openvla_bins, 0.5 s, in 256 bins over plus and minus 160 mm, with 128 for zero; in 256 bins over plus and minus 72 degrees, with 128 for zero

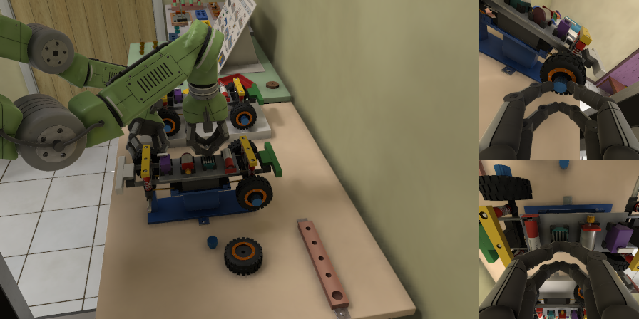R -74 -31 913, -1 71 70, -98 12 -13, 0, tips 18 -4 144, 18 5 145, -18 5 145, -18 -4 145. L -235 -3 1022, 15 85 -50, -83 -17 -53, 17, tips 19 17 147, 18 -16 146, -18 -5 144, -18 6 144. Base. Camera 670, 0 -81 -58

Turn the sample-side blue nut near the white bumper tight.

128 128 128 128 128 128 0 128 128 128 128 128 128 128 128 128 128 128 128 139 127 129 150 191 72 4 127 129 128 128 127 128 128 128 128 128 128 128 128 128 128
